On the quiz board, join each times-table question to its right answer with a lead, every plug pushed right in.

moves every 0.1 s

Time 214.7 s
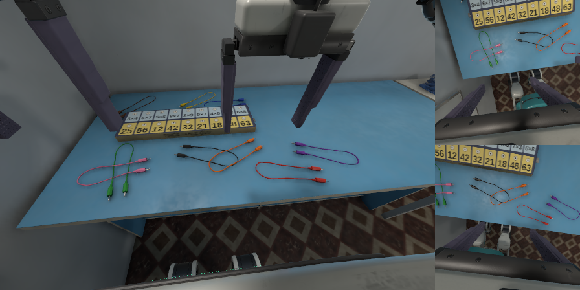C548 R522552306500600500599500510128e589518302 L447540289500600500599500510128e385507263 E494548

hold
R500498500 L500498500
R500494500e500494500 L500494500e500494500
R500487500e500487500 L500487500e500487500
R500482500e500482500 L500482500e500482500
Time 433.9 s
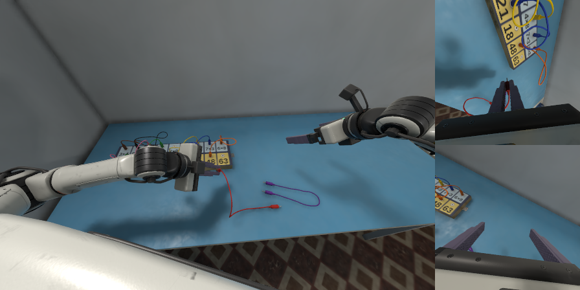C548 R581597349492576565593482532128e629548243 L499621325553574541501451587012e390582284 E514548

L468506520483461483500
L468509520484462482500
L468516520485463481500
L470521519487465481500
L478525513491474485500
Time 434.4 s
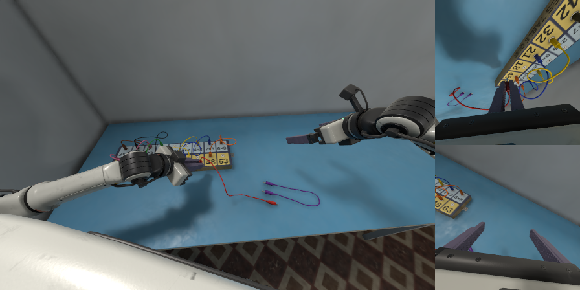C548 R581597349492576565593482532128e629548243 L481628336545572553431490572012e382583270 E514548

L487526508495484491500e500508485
L495518509498493496500
L498508512499498499500
L499503518
L499500524
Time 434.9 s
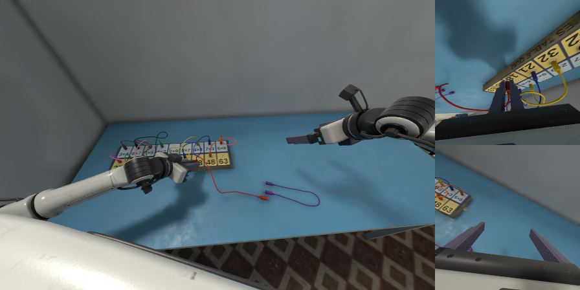C548 R581597349492576565593482532128e629548243 L477636343543571556420500561012e383586268 E514548

L498499526
L498500525
L498500520
L499499515
L499499508
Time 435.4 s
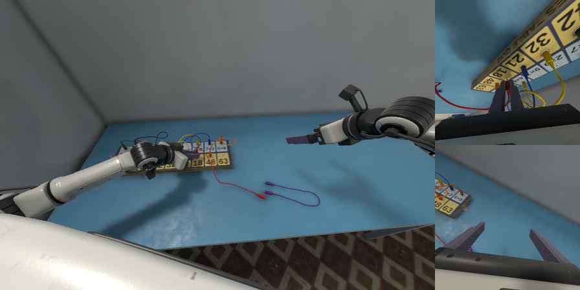C548 R581597349492576565593482532128e629548243 L476636355543571556421500561012e386586273 E514548

hold
hold
L500500500
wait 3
L500502500
L499503501
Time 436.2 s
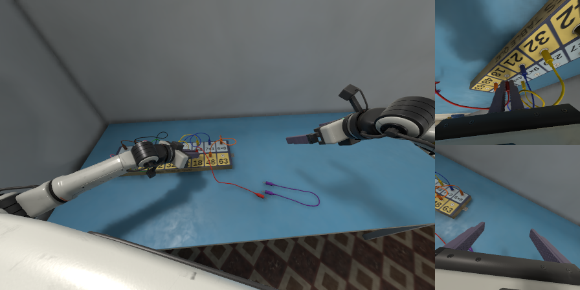C548 R581597349492576565593482532128e629548243 L476637356543571556421500561012e387586274 E514548

L499504501
L500505500
L500506499
L499506499
L499505499
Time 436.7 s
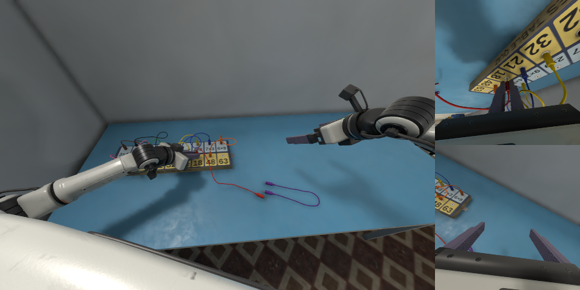C548 R581597349492576565593482532128e628548243 L476639356544570557421500561012e387587273 E514548

hold
hold
L499509498498500501500
L498513497497500502500
L497514495
L496513494497499502500
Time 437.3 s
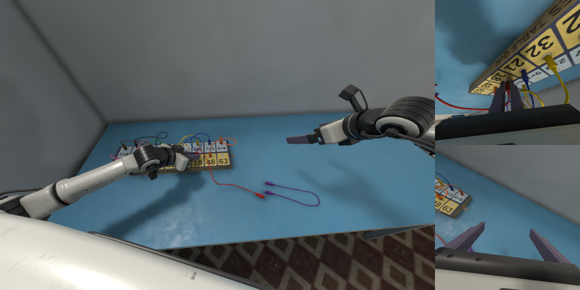C548 R581597349492576565593482532128e628548243 L476640356543570557421500561012e387588272 E514548

L495514493
L495515493495500503500
L495515493
L495515493
hold
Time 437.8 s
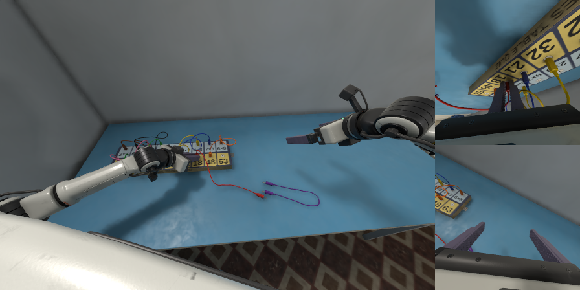C548 R581598349492576565593482532128e628548243 L476642356543570557421500561012e387589272 E514548

hold
hold
hold
L498506497498500502500
L500501499500500500518
L500500500
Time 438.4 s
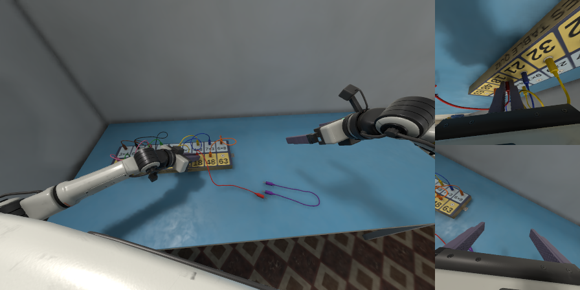C548 R581597349492576565593482532128e629548243 L476642356544569557420500561012e387589271 E514548

hold
hold
hold
hold
L500497499
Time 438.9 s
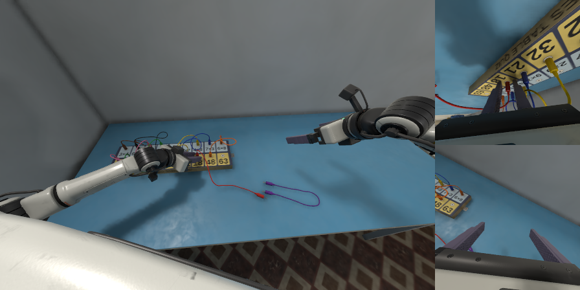C548 R581597349492576565593482532128e629548243 L476642356543570557421500561030e387589272 E514548

L497487494
L493474487500501500500
L495460477499505501500e478469502
L501450469498510502500
L515453464497517502500
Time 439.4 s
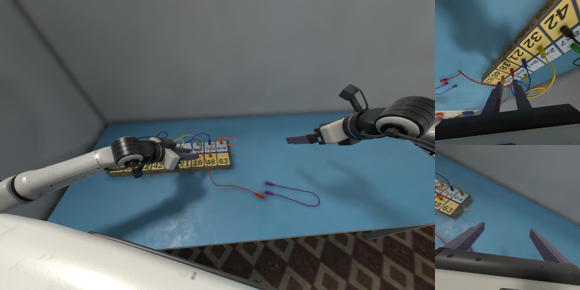C548 R581597349492576565593482532128e629548243 L475622344548572551427499569030e379577272 E514548

L530462462496524502500
L543476463496528502500
L552489466497531500489
L557501470497532498500
L558508473498532497500
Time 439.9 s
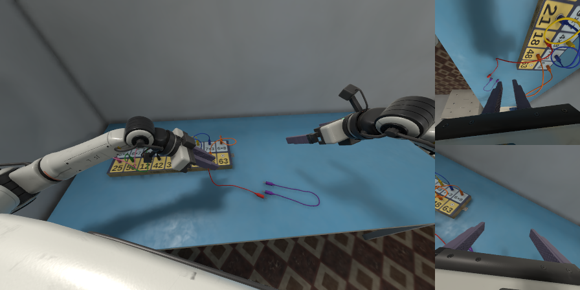C548 R581597349492576565593482532128e629548243 L501615326566574515474504597019e387578284 E514548

L558514477499530495500
L557519479499529493500
L556524481500527492500
L554528484501526491500
L551533486501524491500
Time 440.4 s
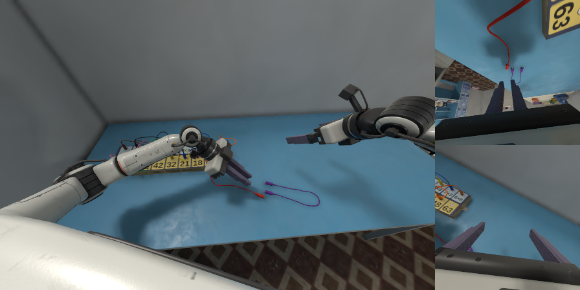C548 R581597349492576565593482532128e629548243 L532627315573564476528504596019e414591295 E514548

L547537488500520491500
L534535491500514493500
L519530495501507495500
L507519499501503498500
L502508500
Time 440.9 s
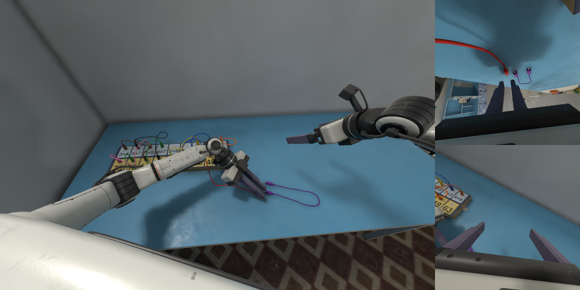C548 R581597349492576565593482532128e629548243 L545641312573557462546500589019e434597295 E514548

L500502501
hold
hold
hold
hold
L500510501
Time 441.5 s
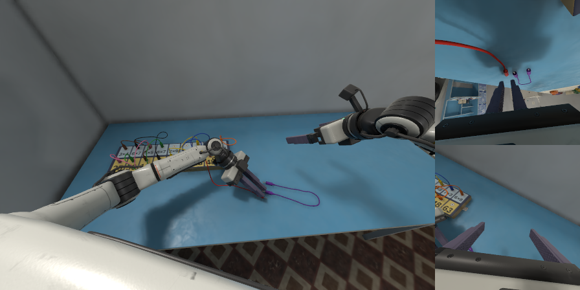C548 R581597349492576565593482532128e629548243 L545642312573557462546500589019e434597295 E514548

L499518501
L500517500500501500500
L500511500
L500506500
hold
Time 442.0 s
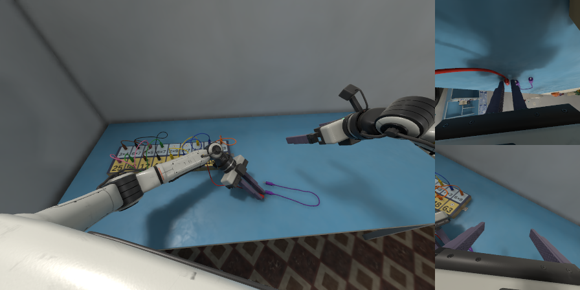C548 R581597349492576565593482532128e629548243 L545649312572557462547500588019e437598294 E514548

hold
L500500500500500500481
hold
hold
hold
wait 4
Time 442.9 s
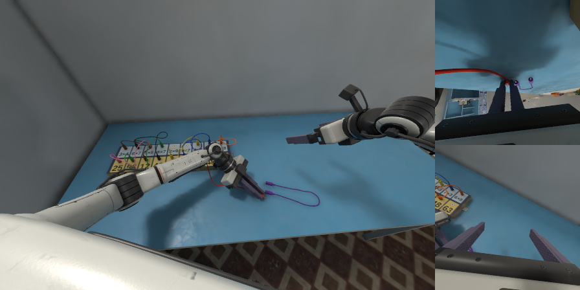C548 R581597349492576565593482532128e629548243 L545649312572557462547500588012e437598294 E514548

L497487502502500500500
L492472505505501500500
L481460512511503500500
L470454519517505500500
L462454523522506501500
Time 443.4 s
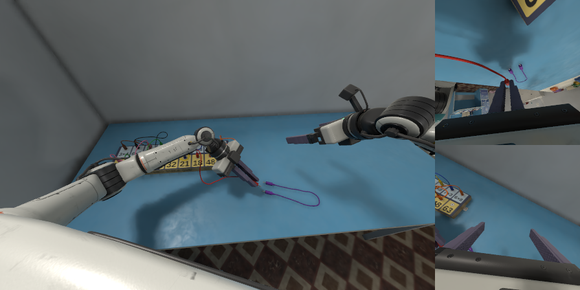C548 R581597349492576565593482532128e629548243 L535630319571565472551481584012e425592298 E514548

L458458525524508502500e464477507
L456463527525509503500
L454466528525510504500
L452469529526511506500
L451472530526512507500
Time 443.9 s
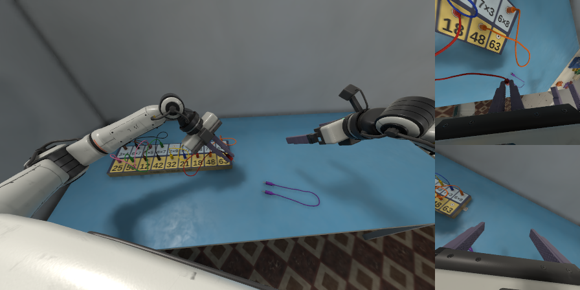C548 R581597349492576565593482532128e629548243 L509611334562578496566450556012e406578300 E514548

L450475531526512509500
L449478532526512510500
L447482532526513512500
L447486533525514514500
L447492533524514516500
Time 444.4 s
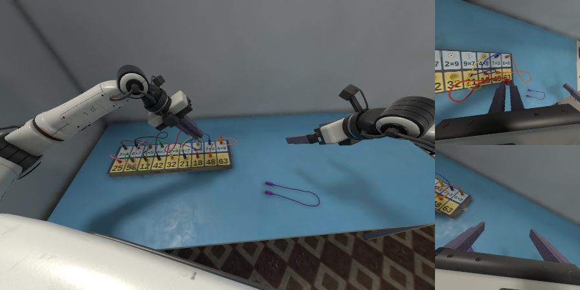C548 R581597349492576565593482532128e629548243 L480601352546586523586451510012e391565296 E514548

L446498533524514517500
L446507532523514519500
L448517531521514519500
L454530529518512518500
L460542525515509516500
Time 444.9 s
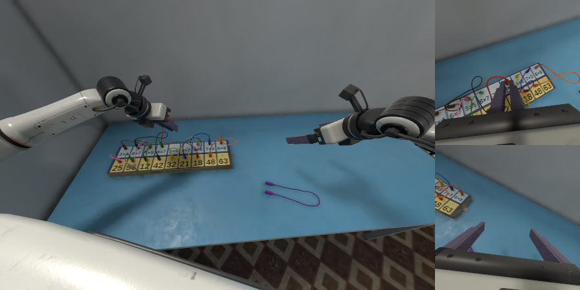C548 R581597349492576565593482532128e629548243 L453610369526584548595486473012e380559287 E514548

L471552518511507513500
L481557511507505509500
L490550506504502505500
L497537502
L500521500500500500500
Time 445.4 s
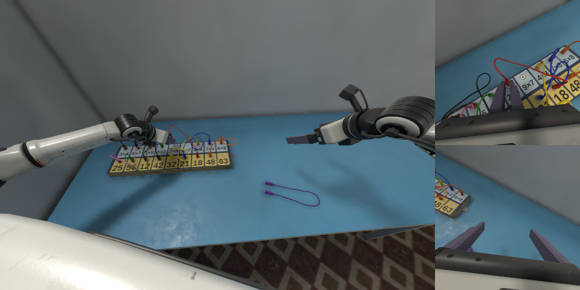C548 R581597349492576565593482532128e629548243 L445635373519582554594500467012e380566284 E514548

L500509499
hold
hold
hold
hold
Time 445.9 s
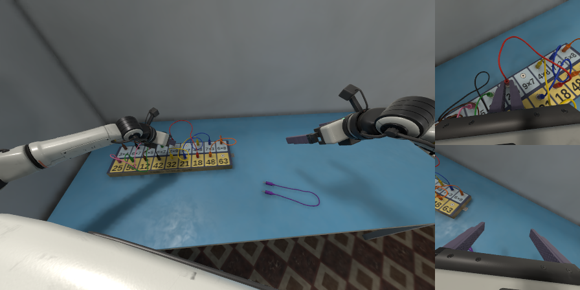C548 R581597349492576565593482532128e629548243 L445636373519582554594500466012e381567284 E514548

hold
L501499501
hold
hold
hold
L500502500
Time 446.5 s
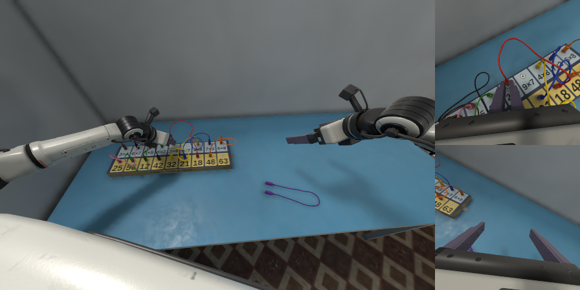C548 R581597349492576565593482532128e629548243 L445636373519582554594500466012e381567284 E514548

L500504500
L500505500
L499505500
L499506500
L500507499
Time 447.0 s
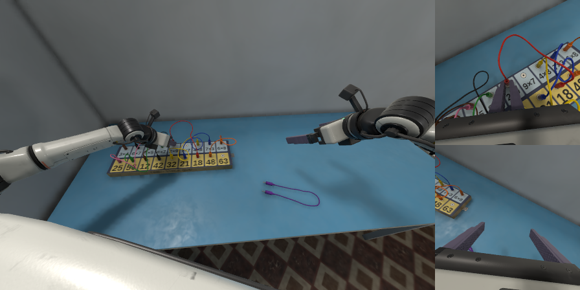C548 R581597349492576565593482532128e629548243 L445638374520582554594500467012e381567284 E514548

hold
hold
hold
L500502500
L500499500
L501497500500500500500
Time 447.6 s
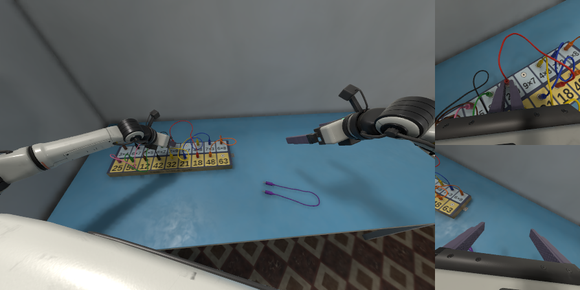C548 R581597349492576565593482532128e629548243 L445638373519582554594500467012e381567284 E514548

L500497499
L499501499
L499503499
L500505499
L500506499
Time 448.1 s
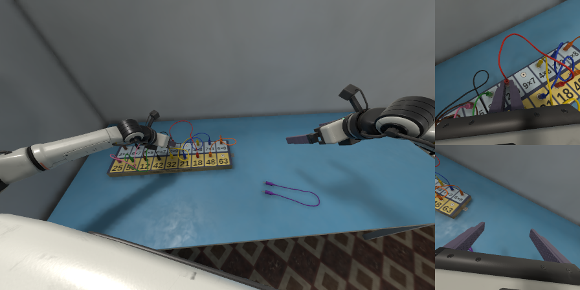C548 R581597349492576565593482532128e629548243 L445638373519581555594500467012e381567283 E514548

hold
hold
hold
L499509497498500500500
L499514496497500501500
L499515494
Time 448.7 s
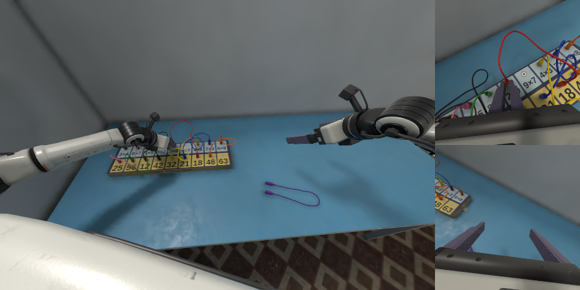C548 R581597349492576565593482532128e628548243 L445640373519581555594500467012e381568283 E514548

L498516493496500501500
L498517492
L497516492
L497514492
L497515492495500502500
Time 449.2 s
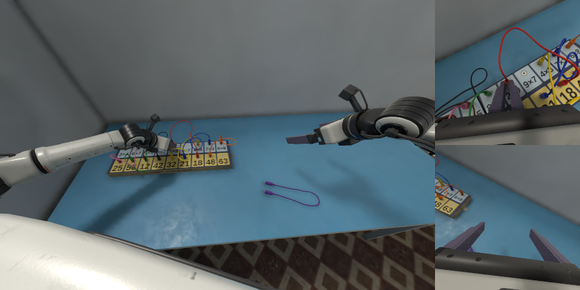C548 R581597349492576565593482532128e628548243 L445641373519581555594500467012e381569283 E514548

hold
hold
L499507495498500501500
L500501499500500500518
L500500500
hold
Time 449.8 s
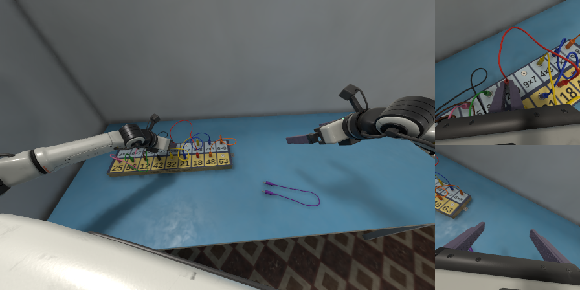C548 R581597349492576565593482532128e629548243 L445641373520581556594500467012e381569283 E514548

hold
hold
L500499500
L500497499
L498488495
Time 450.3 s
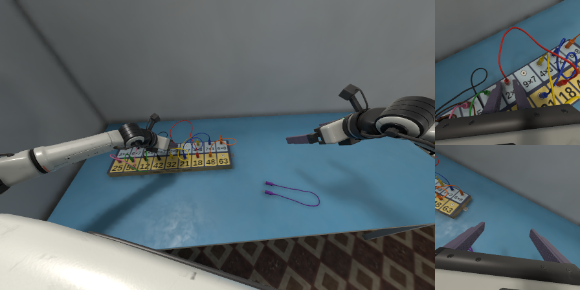C548 R581597349492576565593482532128e629548243 L445640372519581555594500467030e381568283 E514548

L496476490
L493462480499500500500
L491454469
L489459458
L490471451499500500500
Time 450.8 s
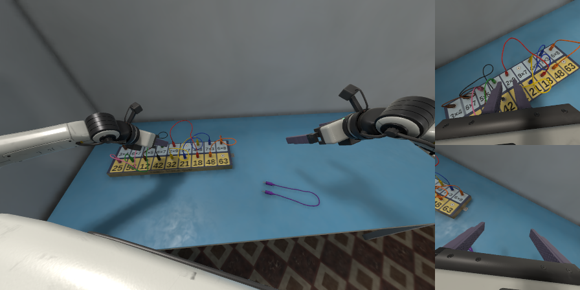C548 R581597349492576565593482532128e629548243 L440620356519581555594500467030e371554274 E514548

L497493450
L505512457
L510527479
L512534503
L512536519
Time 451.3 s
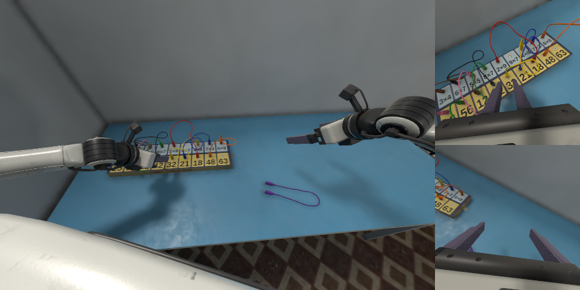C548 R581597349492576565593482532128e629548243 L444630345519582554594500467030e369551269 E514548

L511533526
L508527522
L505520515
L502510507
L501503502
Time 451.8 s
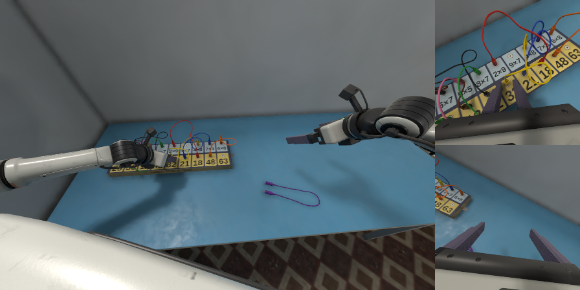C548 R581597349492576565593482532128e629548243 L447641353519582554594500467030e375564276 E514548

hold
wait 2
L499499501
L498499501500500501470
L499499501
hold
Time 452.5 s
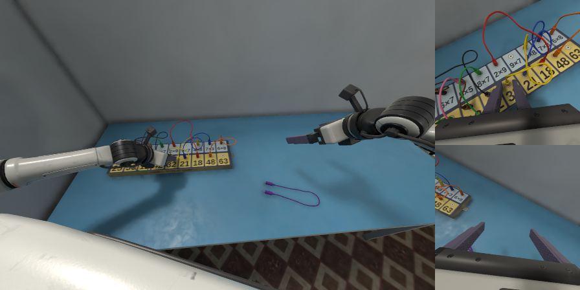C548 R581597349492576565593482532128e629548243 L447641354519582554594501467018e375564276 E514548

hold
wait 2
L499503498499500500500
L498506497498500500500
L498510495
L498512494497500501500
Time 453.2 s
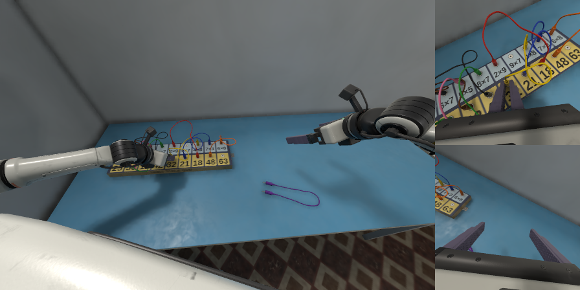C548 R581597349492576565593482532128e628548243 L446641354519581555594500467012e375564276 E514548

L497512493
L497513493
hold
hold
L498506497498500501500
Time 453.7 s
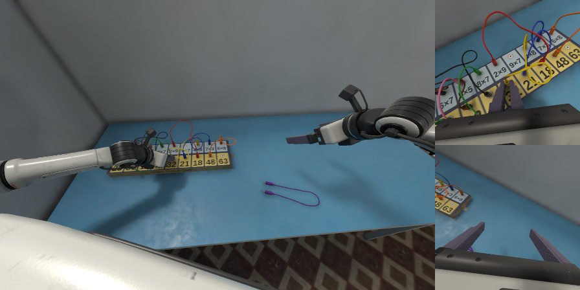C548 R581598349492576565593482532128e628548243 L446641354519581555594500466012e374564276 E514548

L499500500499500501517
L500499500500500500500
L500499500500500500500
hold
hold
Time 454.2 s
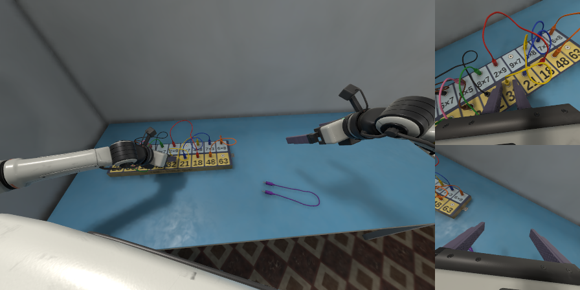C548 R581597349492576565593482532128e629548243 L447641354519581555594501466029e375564276 E514548

L500500500
R499501499500501501460 L500498499
R496504495498506508460 L498489496
R492509491495512517460 L495476491
R488514485490520527460 L490462486
R484518480486526535460 L486453483501500500500
